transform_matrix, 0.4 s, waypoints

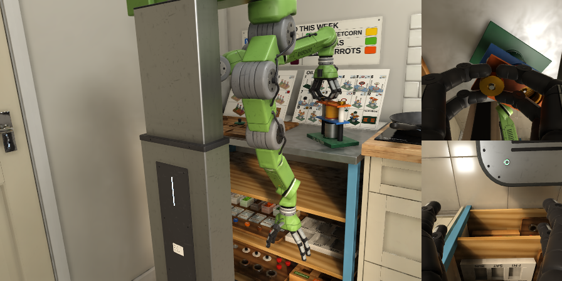R 211 -181 514, 0 0 -100, 0 100 0, 126, tips 18 -74 147, 18 74 147, -18 74 147, -18 -74 147. L 571 -163 1022, -1 0 -100, -16 -99 0, 5, tips 18 12 131, 18 -9 132, -18 -13 131, -18 12 131. Base. Camera -815 -719 1247, 73 63 -25, 64 -76 -6
right matrix: -1.000 0.000 -0.002 0.211 0.000 1.000 0.000 -0.181 0.002 0.000 -1.000 0.514; gripper: 0.126; thumb: 0.018 -0.074 0.147; index: 0.018 0.074 0.147; middle: -0.018 0.074 0.147; ring: -0.018 -0.074 0.147
left matrix: 0.987 -0.160 -0.006 0.571 -0.160 -0.987 -0.003 -0.163 -0.005 0.004 -1.000 1.022; gripper: 0.005; thumb: 0.018 0.012 0.131; index: 0.018 -0.009 0.132; middle: -0.018 -0.013 0.131; ring: -0.018 0.012 0.131
base: 0.000 0.000 0.000

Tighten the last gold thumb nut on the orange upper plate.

right matrix: -1.000 0.000 -0.001 0.211 0.000 1.000 -0.001 -0.181 0.001 -0.001 -1.000 0.514
left matrix: 0.967 -0.256 -0.002 0.571 -0.256 -0.967 -0.001 -0.164 -0.002 0.001 -1.000 1.022; gripper: 0.000; thumb: 0.018 0.000 0.123; index: 0.018 0.009 0.119; middle: -0.018 0.006 0.120; ring: -0.018 -0.008 0.119
